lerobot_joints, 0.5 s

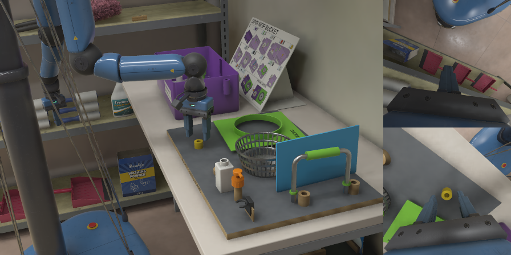R joints 33 -5 96 0 -91 -66, 352 -391 865, 0 1 -100, -54 84 1, 50. L joints 92 -8 59 0 -52 0, 72 431 671, 0 0 -100, -100 -3 0, 0. Torso joints 820. Base. Camera -234 -1513 1487, 41 81 -43, 88 -47 -6
{"right_j1.pos": 33.0, "right_j2.pos": -4.9, "right_j3.pos": 96.1, "right_j4.pos": 0.4, "right_j5.pos": -91.4, "right_j6.pos": -65.7, "right_grip.pos": 54, "left_j1.pos": 92.1, "left_j2.pos": -7.6, "left_j3.pos": 59.4, "left_j4.pos": 0.0, "left_j5.pos": -51.5, "left_j6.pos": -0.4, "left_grip.pos": 0, "t1.pos": 819.9, "forward.pos": 0.0, "left.pos": 0.0, "turn_left.pos": 0.0}

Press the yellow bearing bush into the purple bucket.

{"right_j1.pos": 32.9, "right_j2.pos": -4.8, "right_j3.pos": 94.8, "right_j4.pos": 0.2, "right_j5.pos": -90.0, "right_j6.pos": -65.5, "right_grip.pos": 54, "left_j1.pos": 92.0, "left_j2.pos": -7.7, "left_j3.pos": 59.4, "left_j4.pos": -0.1, "left_j5.pos": -51.5, "left_j6.pos": -0.3, "left_grip.pos": 0, "t1.pos": 819.9, "forward.pos": 0.1, "left.pos": 0.1, "turn_left.pos": 0.0}
